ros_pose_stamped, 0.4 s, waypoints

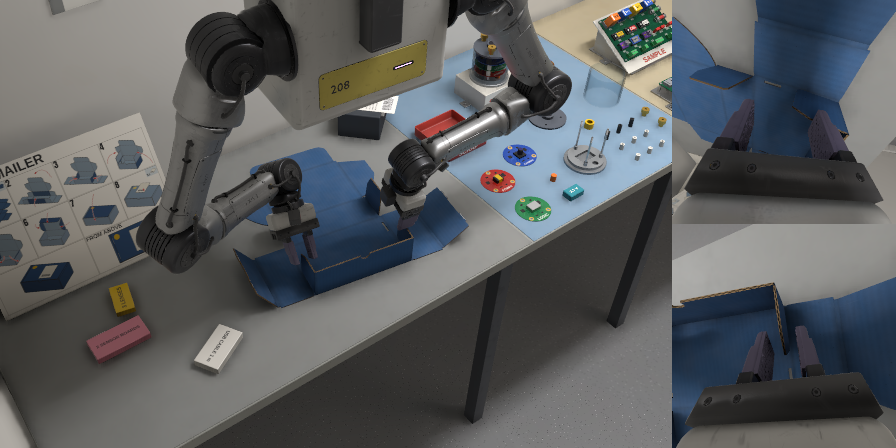R -19 -101 883, 64 -5 -77, -8 -100 0, 30. L -8 130 916, -26 2 -96, 96 -7 -26, 68. Base. Camera 1056 -610 2151, -62 34 -70, 50 87 -2
right_pose: {position: {x: -0.0186, y: -0.1006, z: 0.8828}, orientation: {x: 0.940, y: -0.036, z: 0.339, w: 0.014}}
right_gripper: {position: 0.0302}
left_pose: {position: {x: -0.0079, y: 0.1300, z: 0.9155}, orientation: {x: -0.727, y: -0.674, z: 0.089, w: 0.099}}
left_gripper: {position: 0.0677}
base: {forward: 0.0000, left: 0.0000, turn_left: 0.000}

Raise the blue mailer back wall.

right_pose: {position: {x: -0.0938, y: -0.0951, z: 0.9152}, orientation: {x: 0.915, y: -0.041, z: 0.402, w: 0.014}}
left_pose: {position: {x: -0.0079, y: 0.1302, z: 0.9124}, orientation: {x: -0.727, y: -0.672, z: 0.096, w: 0.102}}
left_gripper: {position: 0.0684}
base: {forward: 0.0001, left: -0.0007, turn_left: 0.000}
